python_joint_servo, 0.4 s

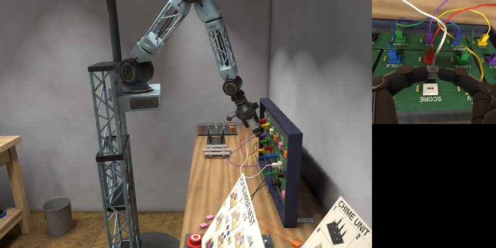R joints 39 40 19 128 4 -11 -112, 642 -183 278, 45 0 -90, 12 99 7, 14, tips 0 -21 158, 30 121 160, 0 16 160, -30 120 161. Torso joints 810. Base. Camera 187 -1568 753, 7 96 -28, 100 -9 -5
arm.servo_j([0.673, 0.703, 0.334, 2.234, 0.062, -0.187, -1.953])
arm.gripper.move(0.014)
arm.move_thumb(0.000, -0.021, 0.158)
arm.move_index(0.030, 0.121, 0.160)
arm.move_middle(0.000, 0.016, 0.160)
arm.move_ring(-0.030, 0.120, 0.161)
torso.move(0.810)
base.move(0.000, 0.000, 0.000)

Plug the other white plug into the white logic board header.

arm.servo_j([0.650, 0.716, 0.320, 2.193, 0.067, -0.163, -1.947])
arm.gripper.move(0.000)
arm.move_thumb(0.000, -0.011, 0.152)
arm.move_index(0.030, 0.122, 0.159)
arm.move_middle(0.000, 0.001, 0.152)
arm.move_ring(-0.030, 0.119, 0.161)
